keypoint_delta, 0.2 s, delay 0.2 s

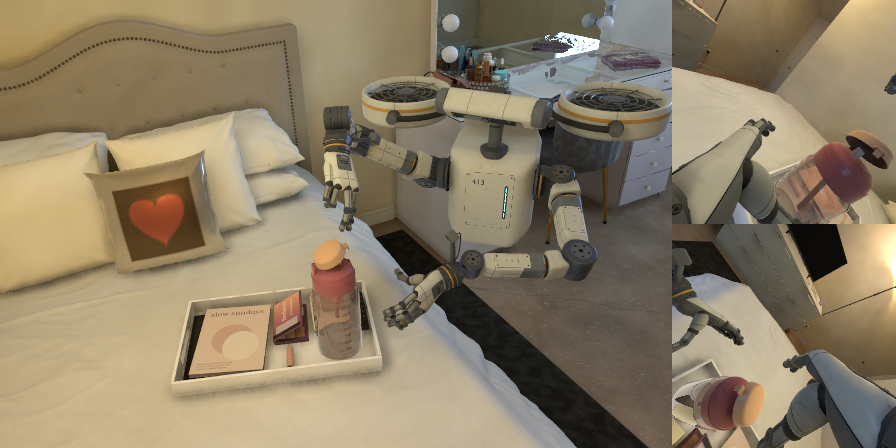R -44 603 1054, -34 93 -14, 36 0 -93, 96, tips 15 -12 123, 24 105 125, 6 106 125, -10 40 66, -22 39 60. L 63 807 1012, -95 21 24, 24 0 97, 96, tips 15 36 106, 21 -130 107, 4 -130 108, -13 -131 104, -31 -124 84. Camera 1631, -4 51 86, 100 8 0

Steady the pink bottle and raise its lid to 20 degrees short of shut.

done
